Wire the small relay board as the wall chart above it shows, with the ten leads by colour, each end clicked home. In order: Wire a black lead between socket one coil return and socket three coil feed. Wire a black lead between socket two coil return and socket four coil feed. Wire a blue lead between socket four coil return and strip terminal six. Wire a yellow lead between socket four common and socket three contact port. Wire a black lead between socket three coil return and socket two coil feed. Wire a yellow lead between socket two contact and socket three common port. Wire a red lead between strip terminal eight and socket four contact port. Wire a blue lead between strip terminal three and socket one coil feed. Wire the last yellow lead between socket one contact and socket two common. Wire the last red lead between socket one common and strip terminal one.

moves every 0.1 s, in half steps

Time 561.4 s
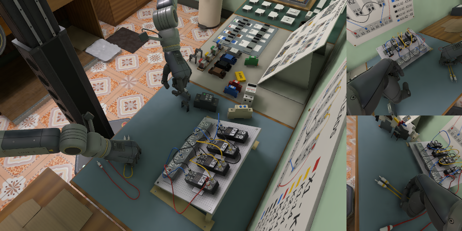C554 R456686341501600500598499520000t518539606i519551607m507544568r491540560l479540554e356624318 L494652387472593477437500578009t518470607i518436608m506456574r490460566l479461560e503596497

R497494501
R497484501m500500497r499501498
R498474499m500501498l500501499
R497464501
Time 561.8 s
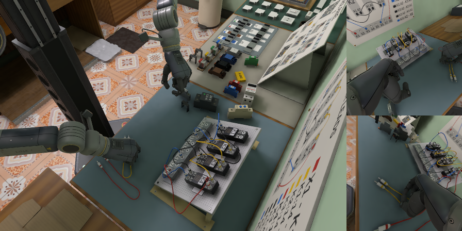C554 R456682341501600500598499520000t518539607i519551607m507544565r490541558l479541553e355623317 L494652387472593477437500578009t518470607i518436608m506456574r490460566l479461560e503596497

R497446501500502500500r500502499
R498428499503506499500
R498412499506510500500
R498400499511514500500
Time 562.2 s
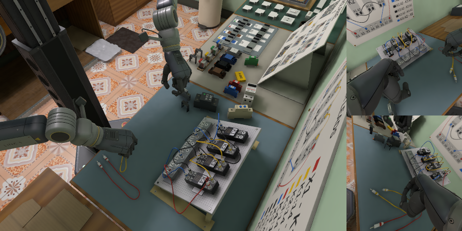C554 R456665341501600503599499515000t518539607i519551608m507545564r490542557l479542552e355620315 L494652387472593477437500578009t518470607i518436608m506456574r490460566l479461560e503596497

R498394499511516500500
R496394499511516500500e511474476
R496394499511516500500e515468471
R498394499511516500500e520464467
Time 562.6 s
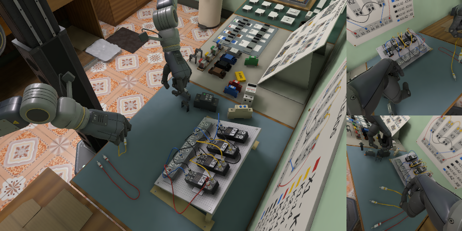C554 R456642341503599511600497502000t518539607i519551608m507545564r490542557l479542552e357614310 L494652387472593477437500578009t518470607i518436608m506456574r490460566l479461560e503596497

R498394499511518500500e525460466
R499394502511518498500e529454466
R508398513513518498500e543448463
R518402526513518498500e561442460
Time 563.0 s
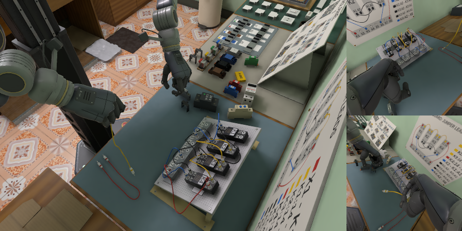C554 R457619343506598520599497488000t518539607i519551608m507545564r490542557l479542552e363604303 L494652387472593477437500578009t518470607i518436608m506456574r490460566l479461560e503596497

R534414542513520498500e582436462
R546430555513520498500
R555448565513518500500
R558464570511518500500
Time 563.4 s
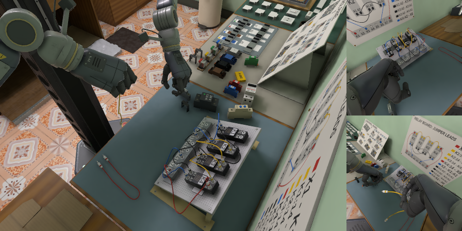C554 R468605355509596528597498474000t518539607i519551608m507545564r490542557l479542552e384591296 L494652387472593477437500578009t518470607i518436608m506456574r490460566l479461560e503596497

R555474567511516498500
R545478557509512499500e585462512
R535482545507510498500
R526486535505508498500
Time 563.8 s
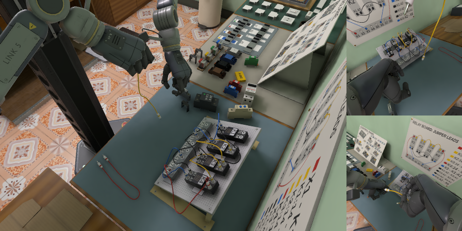C554 R478601367513594532594499465000t518539607i519551608m507545564r490542557l479542552e404583298 L494652387472593477437500578009t518470607i518436608m506456574r490460566l479461560e503596497

R517492523 L497500501
R510494514503502499500
R504498508
hold
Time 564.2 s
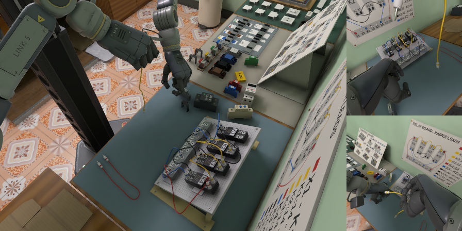C554 R480600370514593534593499464000t518539607i519551608m507545564r490542557l479542552e409581300 L494652387472593477437500578009t518470607i518436608m506456574r490460566l479461560e503596497

hold
hold
hold
hold
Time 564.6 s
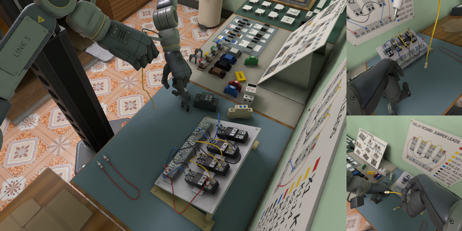C554 R480600370514593534593499464000t518539607i519551608m507545564r490542557l479542552e409581300 L494652387472593477437500578009t518470607i518436608m506456574r490460566l479461560e503596497

hold
hold
hold
hold
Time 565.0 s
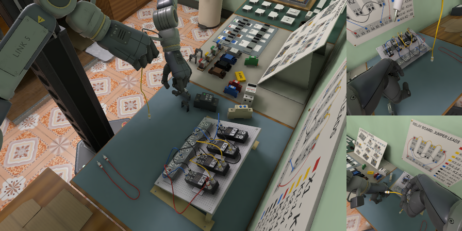C554 R480600370514593534593499464000t518539607i519551608m507545564r490542557l479542552e409581300 L494652387472593477437500578009t518470607i518436608m506456574r490460566l479461560e503596497

hold
hold
hold
hold
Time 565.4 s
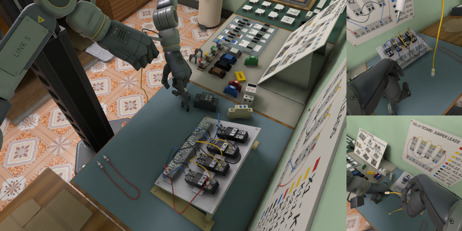C554 R480600370514593534593499464000t518539607i519551608m507545564r490542557l479542552e409581300 L494652387472593477437500578009t518470607i518436608m506456574r490460566l479461560e503596497

hold
hold
hold
hold
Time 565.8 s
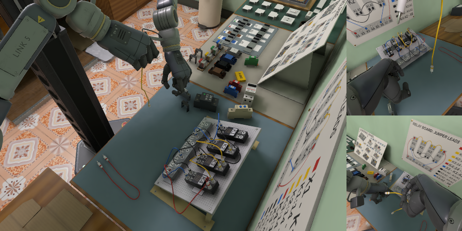C554 R480600370514593534593499464000t518539607i519551608m507545564r490542557l479542552e409581300 L494652387472593477437500578009t518470607i518436608m506456574r490460566l479461560e503596497

hold
hold
hold
hold
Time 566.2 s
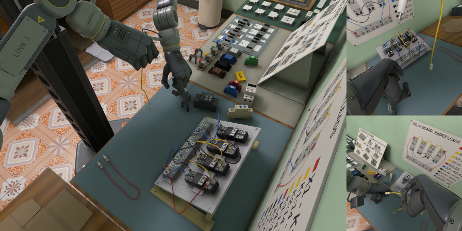C554 R480600370514593534593499464000t518539607i519551608m507545564r490542557l479542552e409581300 L494652387472593477437500578009t518470607i518436608m506456574r490460566l479461560e503596497

hold
hold
hold
hold
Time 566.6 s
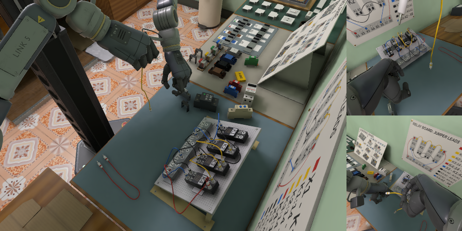C554 R480600370514593534593499464000t518539607i519551608m507545564r490542557l479542552e409581300 L494652387472593477437500578009t518470607i518436608m506456574r490460566l479461560e503596497

hold
hold
hold
hold
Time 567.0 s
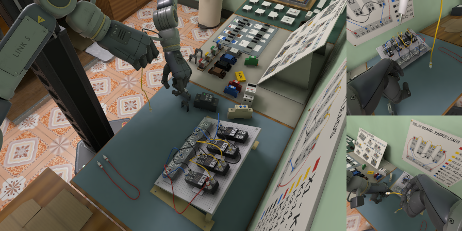C554 R480600370514593534593499464000t518539607i519551608m507545564r490542557l479542552e409581300 L494652387472593477437500578009t518470607i518436608m506456574r490460566l479461560e503596497

hold
hold
L498500495502508501500
L498500489502514501500
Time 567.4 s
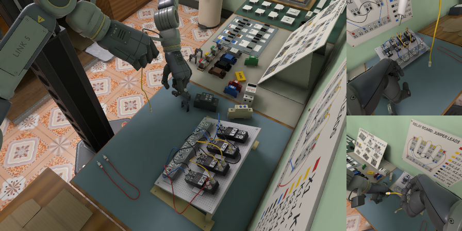C554 R480600370514593534593499464000t518539607i519551608m507545564r490542557l479542552e409581300 L494652387471593479440499580009t518470607i518436608m506456574r490460566l479461560e504595497

L499498478504522501500
L499498472503530503500
L500498470503534503500
L500498470503534503500
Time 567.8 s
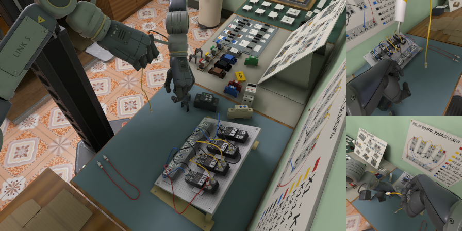C554 R480600370514593534593499464000t518539607i519551608m507545564r490542557l479542552e409581300 L494652381466593489459496591009t518470607i518436608m506456574r490460566l479461560e511585488

R496498501 L499496468505534504500
L499496468505534504500e521498448
L496498469503534503500e515516452
L496498469503536503500e511530451
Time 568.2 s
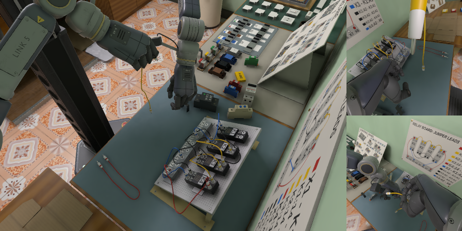C554 R480600370514593534593499464000t518539607i519551608m507545564r490542557l479542552e409581300 L494652374462592501484492598009t518470607i518436608m506456574r490460566l479461560e516584477

L496498469503536503500e511526447
L498498470503534503500e509524439
L498498470505534504500e507520439
L496498469505536504500
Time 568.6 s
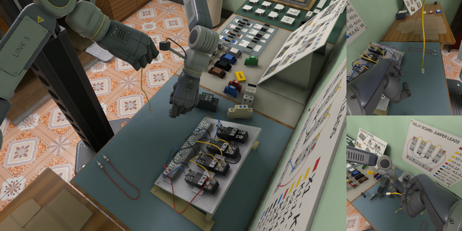C554 R480600370514593534593499464000t518539607i519551608m507545564r490542557l479542552e409581300 L494651368461591515511489599009t518470607i518436608m506456574r490460566l479461560e518589464

L496498471503536503500
L490498475503534503500
L476496485504528501500
L462496495502522501500
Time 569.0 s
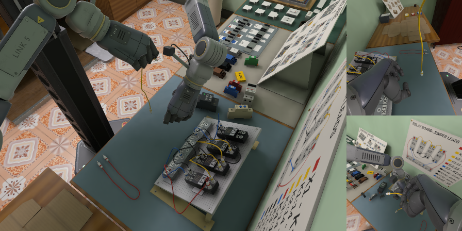C554 R480600370514593534593499464000t518539607i519551608m507545564r490542557l479542552e409581300 L491651364464589526534487593009t518470607i518436608m506456574r490460566l479461560e518591451

L450494508e501494492
L447494517e502494507
L455494520500500500500e502492511
L464496517e501496509
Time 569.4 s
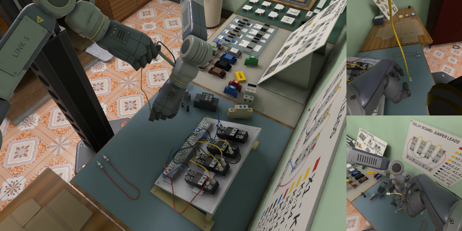C554 R480600370514593534593499464000t518539607i519551608m507545564r490542557l479542552e409581300 L481650367465589527537487592009t518470607i518436608m506456574r490460566l479461560e518590452

L472498513
L473498509
L481498506
L492498504
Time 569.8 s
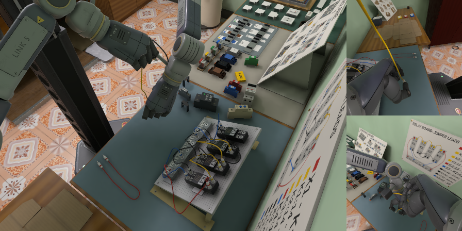C554 R480600370514593534593499464000t518539607i519551608m507545564r490542557l479542552e409581300 L477650368464589527537487592009t518470607i518436608m506456574r490460566l479461560e518590453

hold
hold
L501504498
L502506494
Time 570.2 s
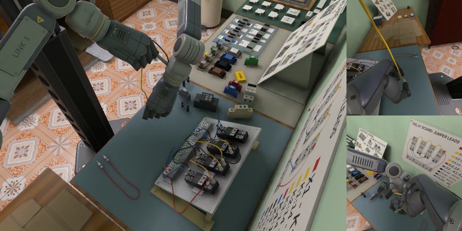C554 R480600370514593534593499464000t518539607i519551608m507545564r490542557l479542552e409581300 L477650368464589527537487592009t518470607i518436608m506456574r490460566l479461560e518590453

L501504496
hold
hold
L497502501
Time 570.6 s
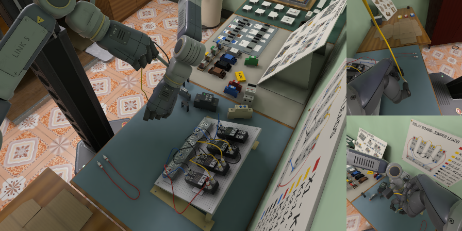C554 R480600370514593534593499464000t518539607i519551608m507545564r490542557l479542552e409581300 L477651367464589527537487592009t518470607i518436608m506456574r490460566l479461560e518591452

L498504499t500496500i501504500
L498502499t500495500i501505500
hold
Li500505500
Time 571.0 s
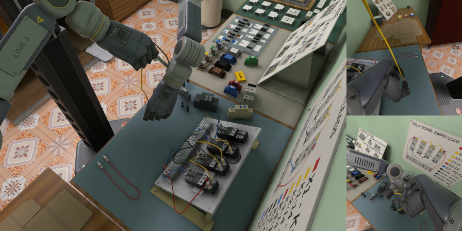C554 R480600370514593534593499464000t518539607i519551608m507545564r490542557l479542552e409581300 L477651367464589527537487592003t518466607i519440608m506456574r490460566l479461560e518591452

Li500505500
Lt500499500i500505500
Lt500498500i501505500
Lt500497500i501505500
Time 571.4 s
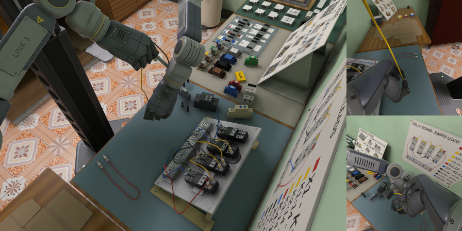C554 R480600370514593534593499464000t518539607i519551608m507545564r490542557l479542552e409581300 L477651367464589527537487592000t518464607i519446608m506457574r490460566l479461560e518591452

Lt500497500
Lt500497500i500505499
Lt500499498i500503498
Lt501496497i501505497m500500498r500500498l500500498
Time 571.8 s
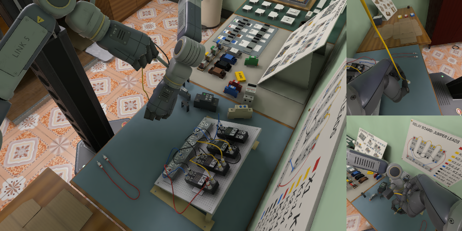C554 R480600370514593534593499464000t518539607i519551608m507545564r490542557l479542552e409581300 L477651367464589527537487592000t517463607i519448608m506457574r490460566l479461560e518591452

Lt500495497i501506497m500500497r500500497
Lt500494497i501506497m500500497l501500497
Lt500493497m500500497r500500497
Lt501492496i502507496m500500497r500500497l501500498
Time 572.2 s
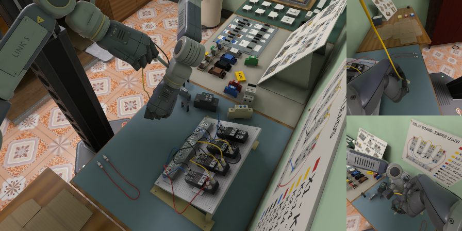C554 R480600370514593534593499464000t518539607i519551608m507545564r490542557l479542552e409581300 L477651367464589527537487592000t517462606i519450608m506456571r490460563l479461557e518591452

Lt501495498i501504498m500500497l500500498
Lm500500497r500499498
Ll500499498
Lt501494498i500505497r500499499
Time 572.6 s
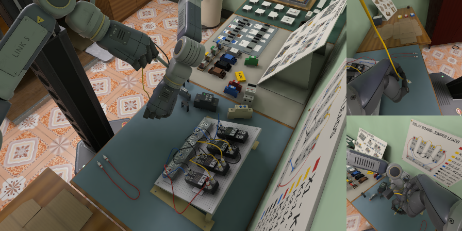C554 R480600370514593534593499464000t518539607i519551608m507545564r490542557l479542552e409581300 L477651367464589527537487592000t517462606i520450608m506456567r490459560l479460555e518591452

Lt501494497i501506496m500499498r500499498l500499498
Lt500495498i500505497m500499498r500499498l500499498
Lm500499498r500499498
Li498504497m500500498r500499498
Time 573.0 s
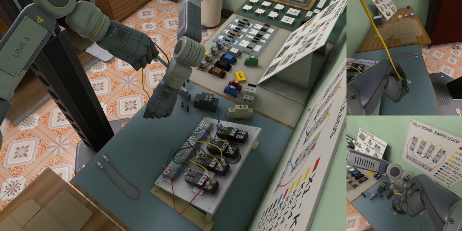C554 R480600370514593534593499464000t518539607i519551608m507545564r490542557l479542552e409581300 L477651367464589527537487592000t517462606i519450608m506455565r490458558l478459552e518591452

Lt501495498
Ll500500499
R494502498500502500500 L502488505500498500500
R490510488 L508466513498492499500
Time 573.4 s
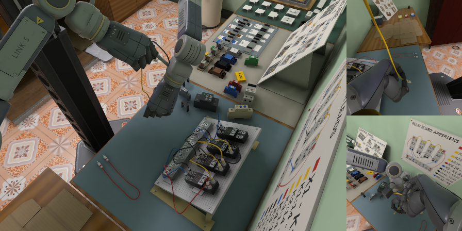C554 R479601369514593534593499463000t518539607i519551608m507545564r490542557l479542552e409581300 L478649368464589527536487592000t517461606i520450608m506456564r490458557l478459552e518591453

R483522477500502500500 L515442524494486498500e505464544
R473530469500504500500 L522420533493480495500
R469534463500504500500 L523406536492476497500
R468538459500504500500e429534491 L520400533492476497500i500505497e493448566
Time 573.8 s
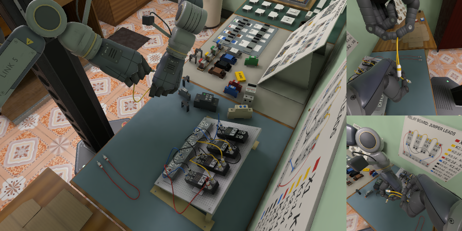C554 R474607361515593533592500461000t518539607i519551608m507545564r490542557l479542552e398588297 L483632374463591516520491598000t517461606i520450608m506456564r490458557l478459552e519581466

R471544462497506501500 L513398522494476498500t501494497i501506496m500499499r499499499e491440554
R480550472498506499500 L505396508492476497500t501493496i501507495e489438536
R491552484500504500500 L498400499492476497500t501492496i501508495l500499499e489440526
R497548497500504500500 L490406492494478498500e492456510
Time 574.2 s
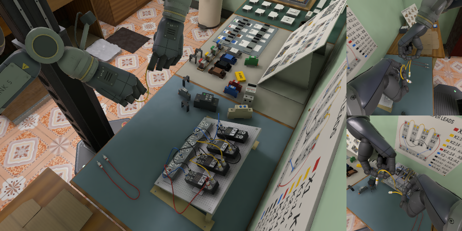C554 R471618356516593533591500457000t518539607i519551608m507545564r490542557l479542552e387596297 L484610375463593504502496600000t517461606i521450608m506455563r489457556l478458551e516568476

R502540505 L488418487494482498500t501491495i500509494e499486496
R504532506500502500500 L490434488496486499500e504500489
R504526506500502500500 L491448490496488499500t502492496i501508495e503498491
R502520505 L493464495496492499500t502495498i501505497
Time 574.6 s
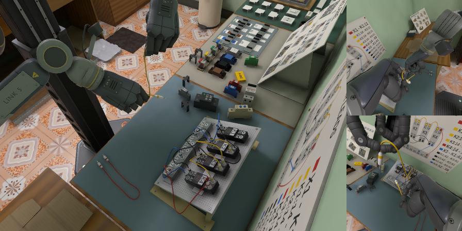C554 R472625357516593532590500456000t518539607i519551608m507545564r490542557l479542552e386600299 L482596372465594497491500600000t517461606i519450608m506455563r489457556l478458551e516565474

R501510504500502500500 L494480498498496499500t501496498i501504497
R499504502 L496490501
Ll501500501
hold
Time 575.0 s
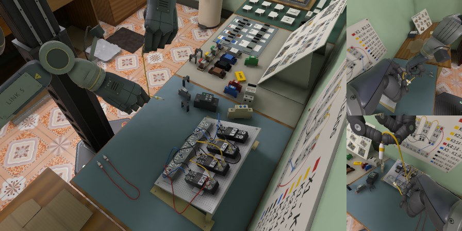C554 R472626357517593532590500455000t518539607i519551608m507545564r490542557l479542552e386601299 L482595372465594497490500600000t517461606i520450608m506455563r489457556l478458551e516564474

hold
hold
hold
hold
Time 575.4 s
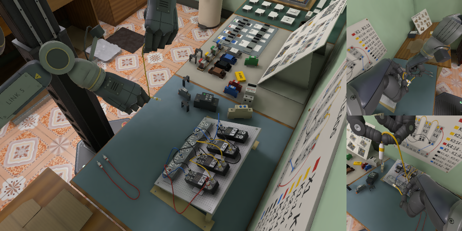C554 R472626357517593532589500455000t518539607i519551608m507545564r490542557l479542552e386601299 L482595372465594497490500600000t517461606i520450608m506455563r489457556l478458551e516564474

Lm500501501
hold
Rt500504498
Rt500500498i500501499m500500502r500499502l500499502
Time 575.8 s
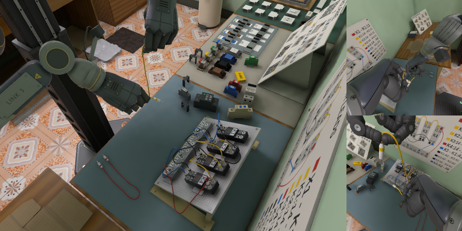C554 R472626357517593532589500455000t518539607i519551608m507545565r490542557l479542552e386601299 L482595372465594496490500600000t517461606i520450608m506456564r489457556l478458551e516564474

Rt500494499i499509500m500500504r500499504l501497503
Rt500490501i498513500m499499508r500498507l500499504
Ri498513501r500499506l500499503
Rt500494501i499507501m500500502r500499505
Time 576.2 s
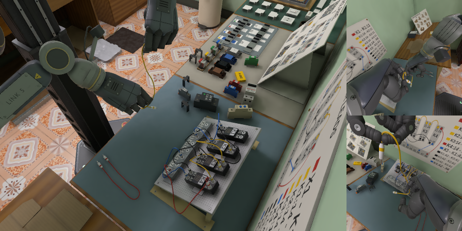C554 R472626357516593532589500455008t518530607i518564608m506543572r490540564l478540556e386601299 L482595372465594496490500600000t517461606i520450607m506456564r489457556l478458551e516564474

Ri500502500m500500502r500500502l500500502
Rm500500502r500500501
R495500496l500500502
R483502481500498500500
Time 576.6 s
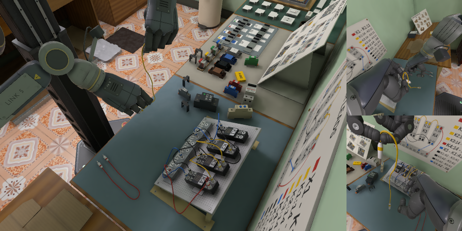C554 R472627356516593532590500456010t518529607i518565608m506543574r490540566l478539558e385602299 L482595372465594496490500600000t517461606i520450607m506456564r489457556l478458551e516564474

R470508466500496500500
R459520449500494500500l501500501
R456538446500494500500
R467560461500494500500e415524529
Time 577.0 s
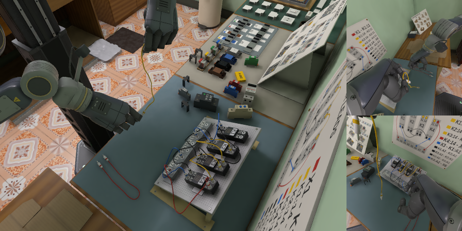C554 R464633346515593533591500459010t518529607i518565608m506543574r490540566l479539559e367605302 L482595372465594496490500600000t517461606i520450607m506456564r489457556l478458551e516564474

R480576478500494500500e442528530
R490578488500494500500e461526526
R494568494498496499500
R495550496498496499500
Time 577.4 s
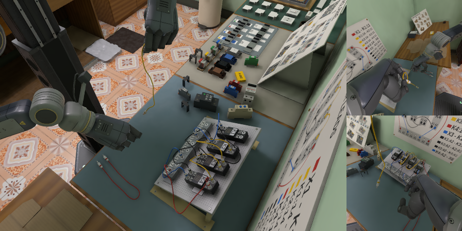C554 R462649343514593533593499463010t518529607i518565608m506543574r490540566l479539560e357611308 L482595372465594496490500600000t517461606i520450607m506456564r489457556l478458551e516564474

R496532499
R496514499
R497502501
L499500502
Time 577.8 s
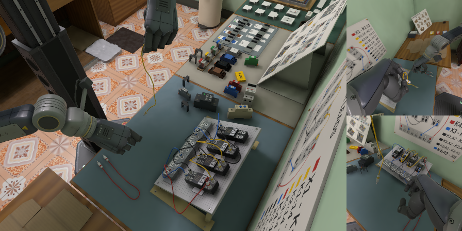C554 R461652343514593533593499464010t518529607i518565608m506543574r490540566l479539560e355612309 L482595372465594496490500600000t517461606i520450607m506456564r489457556l478458551e516564474

hold
hold
hold
hold
